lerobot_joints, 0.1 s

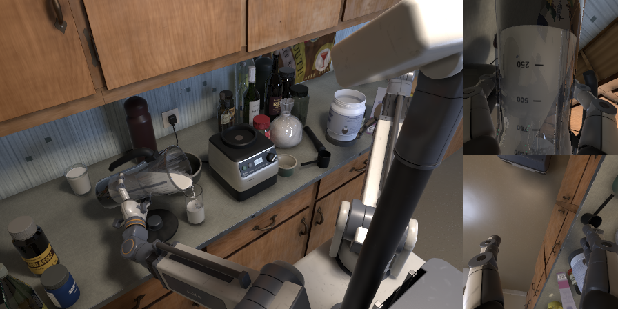R joints 58 113 70 0 -113 -76, 292 -552 234, 0 0 -100, 95 31 0, 126, tips 0 -75 146, 12 74 147, -12 74 147. L joints 20 71 24 -61 48 -95, 672 222 174, 92 -37 13, 7 48 87, 101, tips 0 54 147, 12 -64 146, -12 -64 146. Torso joints 692. Camera -188 416 944, 64 -45 -62, -58 -81 -2
{"right_j1.pos": 57.9, "right_j2.pos": 113.0, "right_j3.pos": 70.3, "right_j4.pos": 0.0, "right_j5.pos": -113.0, "right_j6.pos": -75.7, "right_grip.pos": 100, "right_thumb_x.pos": 0.0, "right_thumb_y.pos": -74.9, "right_thumb_z.pos": 145.6, "right_index_x.pos": 11.5, "right_index_y.pos": 73.7, "right_index_z.pos": 146.7, "right_middle_x.pos": -11.5, "right_middle_y.pos": 73.7, "right_middle_z.pos": 146.7, "left_j1.pos": 19.7, "left_j2.pos": 71.1, "left_j3.pos": 23.8, "left_j4.pos": -61.1, "left_j5.pos": 48.4, "left_j6.pos": -94.9, "left_grip.pos": 80, "left_thumb_x.pos": 0.0, "left_thumb_y.pos": 53.9, "left_thumb_z.pos": 146.8, "left_index_x.pos": 11.5, "left_index_y.pos": -63.6, "left_index_z.pos": 145.9, "left_middle_x.pos": -11.5, "left_middle_y.pos": -64.3, "left_middle_z.pos": 145.6, "t1.pos": 692.3}

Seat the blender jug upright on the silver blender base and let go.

{"right_j1.pos": 58.0, "right_j2.pos": 113.0, "right_j3.pos": 70.0, "right_j4.pos": 0.1, "right_j5.pos": -113.0, "right_j6.pos": -75.8, "right_grip.pos": 100, "right_thumb_x.pos": 0.0, "right_thumb_y.pos": -74.9, "right_thumb_z.pos": 145.6, "right_index_x.pos": 11.5, "right_index_y.pos": 73.6, "right_index_z.pos": 146.8, "right_middle_x.pos": -11.5, "right_middle_y.pos": 73.6, "right_middle_z.pos": 146.8, "left_j1.pos": 19.6, "left_j2.pos": 72.5, "left_j3.pos": 20.5, "left_j4.pos": -63.1, "left_j5.pos": 46.7, "left_j6.pos": -89.0, "left_grip.pos": 68, "left_thumb_x.pos": 0.0, "left_thumb_y.pos": 31.4, "left_thumb_z.pos": 146.1, "left_index_x.pos": 11.5, "left_index_y.pos": -36.1, "left_index_z.pos": 147.8, "left_middle_x.pos": -11.5, "left_middle_y.pos": -35.1, "left_middle_z.pos": 148.0, "t1.pos": 692.8}
